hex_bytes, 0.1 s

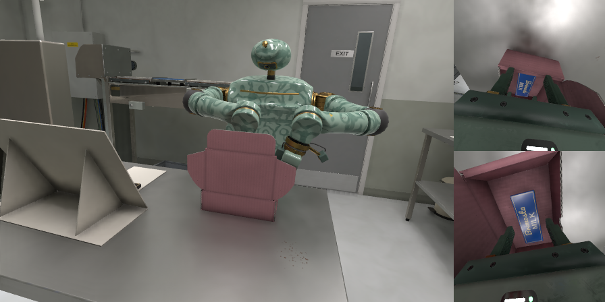R 61 330 778, 0 100 0, 24 0 97, 65. L 164 321 752, -29 95 7, -25 0 -97, 62. Base. Camera 400, 1 28 96, 100 -4 0

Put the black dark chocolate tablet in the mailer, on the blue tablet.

8CE8137998008008006878008008008008008006F7800800800
